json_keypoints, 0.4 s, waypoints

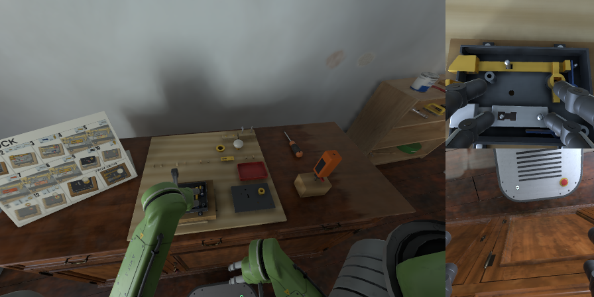R 180 -121 885, 0 0 -100, 9 100 0, 126, tips 18 -74 147, 18 74 147, -18 74 147, -18 -74 147. L 408 94 1040, 50 0 -87, 0 -100 0, 63, tips 18 39 147, 18 -39 146, -18 -33 148, -18 34 148. Base. Camera 109 -10 1600, 68 -8 -73, -12 -99 0
{"right": {"points": [180.3, -121.2, 1005.4, 173.9, -193.6, 885.2, 186.5, -48.0, 885.6], "thumb": [18.4, -73.9, 146.7], "index": [18.4, 73.7, 146.7], "middle": [-18.4, 73.7, 146.7], "ring": [-18.4, -73.7, 146.7]}, "left": {"points": [347.6, 93.6, 1144.0, 407.8, 52.9, 1040.0, 407.7, 135.5, 1040.4], "thumb": [18.4, 39.4, 146.6], "index": [18.4, -39.2, 146.4], "middle": [-18.4, -33.4, 148.2], "ring": [-18.4, 34.3, 148.1]}, "base": [0.0, 0.0, 0.000]}

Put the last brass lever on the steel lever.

{"right": {"points": [180.2, -121.1, 1005.5, 173.7, -193.5, 885.2, 186.3, -47.9, 885.7]}, "left": {"points": [351.1, 90.9, 1155.2, 411.2, 52.3, 1051.1, 411.1, 130.6, 1051.5], "thumb": [18.4, 37.1, 146.6], "index": [18.4, -37.3, 146.4], "middle": [-18.4, -37.7, 147.2], "ring": [-18.4, 37.1, 146.9]}}
